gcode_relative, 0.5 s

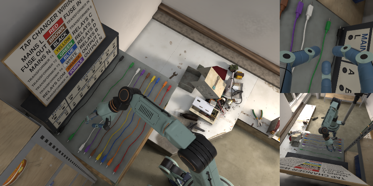R 598 36 97, 44 56 -70, 90 -22 39, 25, tips 0 -21 146, 18 10 147, -18 10 147. Base. Camera 298 244 1246, 16 -36 -92, -84 -54 7

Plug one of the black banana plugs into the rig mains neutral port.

G91 G1 X71.1 Y51.4 Z-21.3 A0.2 B2.0 C-1.6 S25.0
